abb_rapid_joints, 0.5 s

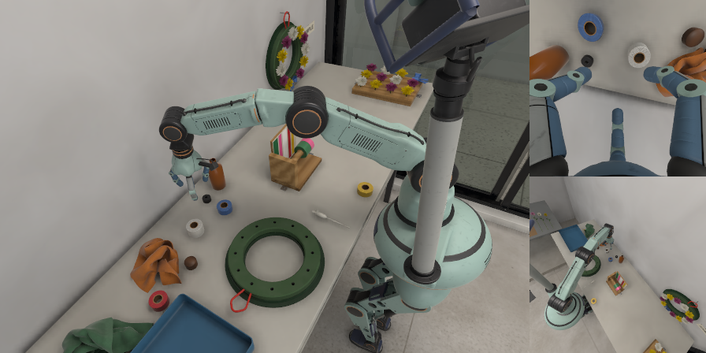R joints -28 49 45 -7 76 -46, 600 303 1036, 8 -3 -100, 26 97 0, 75, tips 0 -45 146, 39 22 146, -39 22 147. Torso joints 285. Base. Camera -65 796 1805, 44 -57 -69, -84 -53 -9
MoveAbsJ [-28.1,49.1,44.8,-7.0,76.3,-45.7], vmax, fine, tool0;
g_MoveTo 74.5;
Set_thumb [0.0,-45.3,146.4];
Set_index [39.2,22.4,146.5];
Set_middle [-39.4,22.5,146.5];
Set_torso [284.9];
Set_base [0.0,0.0,0.0];

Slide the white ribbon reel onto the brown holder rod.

MoveAbsJ [-27.9,48.9,45.1,-6.9,76.1,-45.8], vmax, fine, tool0;
g_MoveTo 75.2;
Set_thumb [0.0,-45.9,146.4];
Set_index [39.5,22.5,146.5];
Set_middle [-39.2,23.2,146.5];
Set_base [0.8,46.7,0.1];
